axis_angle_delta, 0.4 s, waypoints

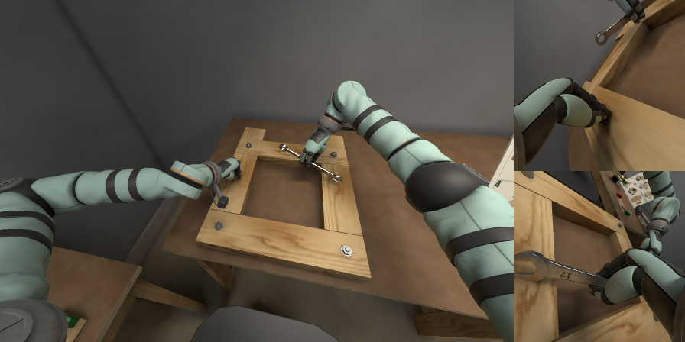R 570 -61 69, 0 0 -100, -70 71 0, 0, tips 12 37 102, 17 42 104, 4 45 104. L 500 161 48, 31 -6 -95, -89 33 -32, 0, tips 11 -42 103, 18 -41 105, 3 -43 105. Base. Camera 168 17 459, 66 16 -74, 19 -98 -3

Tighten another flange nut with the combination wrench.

right position: 0.4 -0.1 -0.4; rotation: -0.01 0.00 -1.00 4.3; gripper: 0.0; thumb: 0.2 0.6 -0.2; index: 0.0 -0.6 -0.2; middle: 0.0 -0.1 0.0
left position: 0.2 0.0 -1.2; rotation: 0.00 0.92 -0.39 1.0; thumb: 0.2 0.2 0.1; index: -0.1 0.2 0.0; middle: 0.0 0.3 0.0
base: 0.0 0.0 0.0
